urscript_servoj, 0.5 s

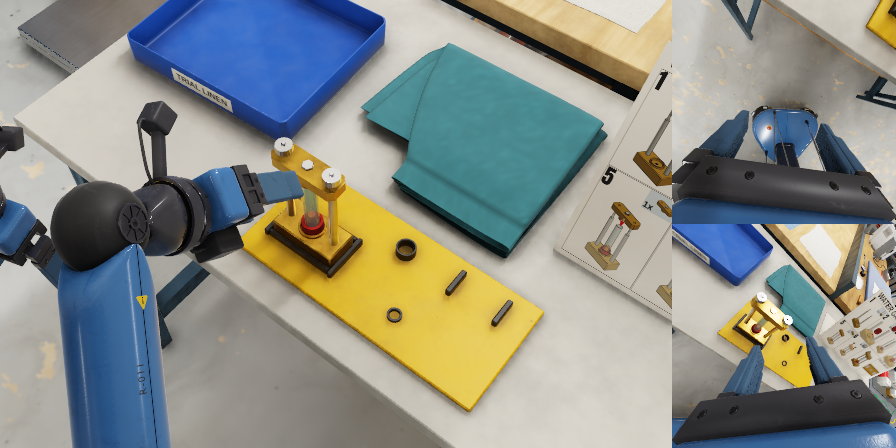R joints -25 0 121 -34 -84 166, 538 -141 249, 71 -28 -64, 25 -76 61, 60. L joints -12 2 112 5 -108 -172, 443 121 131, 8 -9 -99, -11 -99 9, 94. Torso joints 806. Base. Camera 108 -373 912, 53 19 -83, 31 -95 -2
servoj([-0.4306, 0.0063, 2.1167, -0.5908, -1.4586, 2.8951]) # right
rq_move(93) # right
servoj([-0.2107, 0.0312, 1.9558, 0.0799, -1.8905, -3.0078]) # left
rq_move(0) # left
set_torso([0.806])
set_base([0.000, 0.000, 0.0000])

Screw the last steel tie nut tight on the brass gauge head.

halt
